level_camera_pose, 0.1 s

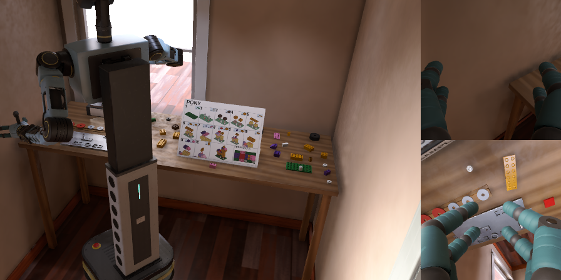R -475 897 1957, -5 100 -8, 81 0 -58, 28, tips 19 -22 131, 19 22 131, -19 22 131, -19 -22 131. L -889 909 1602, -72 23 66, 68 1 73, 112, tips 19 66 131, 19 -66 131, -19 -66 131, -19 66 131. Base. Camera 1904, 2 50 86, 100 -5 0
R381724739495600492581500442028t500500500i500500500m500500500r500500500 L278727651428523566568501573112t500500500i500500500m500500500r500500500 B500500500

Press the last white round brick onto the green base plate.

R375740746494600492581500442029t500501499
